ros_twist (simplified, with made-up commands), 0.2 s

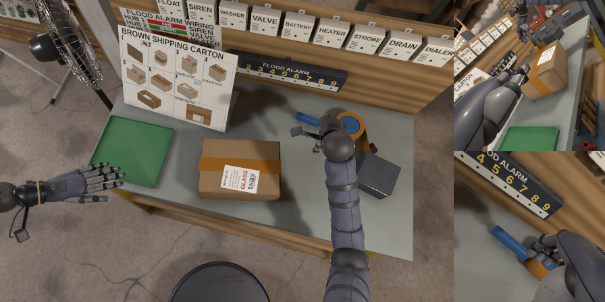R 599 -354 171, 3 -1 -100, 93 -37 3, 70, tips 15 4 124, 21 89 125, 4 89 125, -12 90 122, -27 90 109. L 446 308 179, 11 -36 -93, -27 89 -38, 30, tips 55 -104 75, 27 -144 97, 4 -153 102, -18 -145 98, -40 -123 85. Base. Camera 237 -58 992, 37 -1 -93, -4 -100 -1

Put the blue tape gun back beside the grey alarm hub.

right_twist: {linear: {x: -0.194, y: 0.057, z: 0.081}, angular: {x: 0.00, y: 0.00, z: 0.00}}
right_gripper: {position: 0.070}
right_thumb: {thumb_x: 0.000, thumb_y: 0.000, thumb_z: 0.000}
right_index: {index_x: 0.000, index_y: 0.000, index_z: 0.000}
right_middle: {middle_x: 0.000, middle_y: 0.000, middle_z: 0.000}
right_ring: {ring_x: 0.000, ring_y: 0.000, ring_z: 0.000}
right_little: {little_x: 0.000, little_y: 0.000, little_z: 0.000}
left_twist: {linear: {x: 0.000, y: 0.000, z: 0.000}, angular: {x: 0.00, y: 0.00, z: 0.00}}
left_gripper: {position: 0.029}
left_thumb: {thumb_x: 0.000, thumb_y: 0.000, thumb_z: 0.000}
left_index: {index_x: 0.000, index_y: 0.000, index_z: 0.000}
left_middle: {middle_x: 0.000, middle_y: 0.000, middle_z: 0.000}
left_ring: {ring_x: 0.000, ring_y: 0.000, ring_z: 0.000}
left_little: {little_x: 0.000, little_y: 0.000, little_z: 0.000}
cmd_vel: {linear: {x: 0.000, y: 0.000}, angular: {z: 0.00}}
